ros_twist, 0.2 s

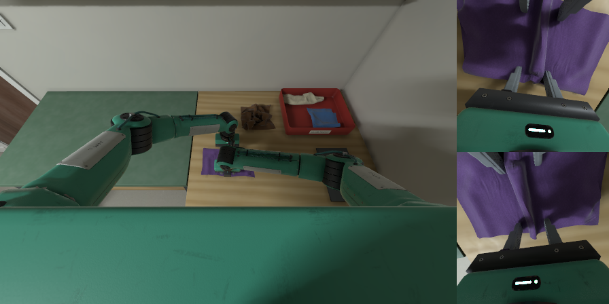R 469 3 15, 14 0 -99, -1 -100 0, 46. L 578 4 15, -13 1 -99, 0 100 1, 46. Base. Head 0 60. Camera 121 -1 815, 50 0 -87, 0 -100 0

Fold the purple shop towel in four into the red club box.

right_twist: {linear: {x: 0.000, y: -0.004, z: -0.005}, angular: {x: 0.00, y: 0.00, z: 0.00}}
right_gripper: {position: 0.038}
left_twist: {linear: {x: 0.004, y: -0.004, z: -0.001}, angular: {x: -0.01, y: -0.02, z: 0.00}}
left_gripper: {position: 0.038}
cmd_vel: {linear: {x: 0.000, y: 0.000}, angular: {z: 0.00}}
head: {pan: 0.00, tilt: 0.00}
